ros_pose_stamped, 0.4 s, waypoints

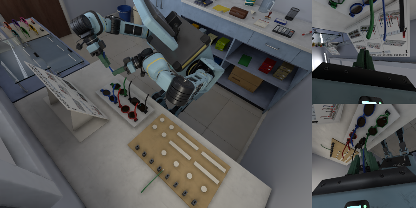R 551 -33 243, -27 45 -85, -44 -84 -31, 26. L 528 -2 196, 86 -29 -41, 43 84 32, 3. Base. Camera 702 662 793, -35 -49 -80, -85 52 6
right_pose: {position: {x: 0.5512, y: -0.0332, z: 0.2430}, orientation: {x: -0.942, y: 0.196, z: 0.183, w: 0.200}}
right_gripper: {position: 0.0263}
left_pose: {position: {x: 0.5276, y: -0.0020, z: 0.1957}, orientation: {x: 0.280, y: 0.792, z: 0.008, w: 0.543}}
left_gripper: {position: 0.0031}
base: {forward: 0.0000, left: 0.0000, turn_left: 0.000}

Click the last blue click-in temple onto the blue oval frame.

right_pose: {position: {x: 0.5512, y: -0.0330, z: 0.2430}, orientation: {x: -0.943, y: 0.195, z: 0.182, w: 0.200}}
right_gripper: {position: 0.0000}
left_pose: {position: {x: 0.5275, y: -0.0020, z: 0.1958}, orientation: {x: 0.280, y: 0.792, z: 0.008, w: 0.543}}
left_gripper: {position: 0.0000}
